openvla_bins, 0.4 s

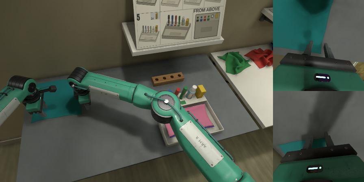R -252 66 846, -6 57 82, 23 81 -55, 41. L -457 97 806, -6 57 82, 22 81 -55, 40. Base. Camera 1601, 6 -57 -82

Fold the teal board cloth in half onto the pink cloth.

127 128 129 128 128 128 96 127 128 130 128 128 128 93 172 149 128
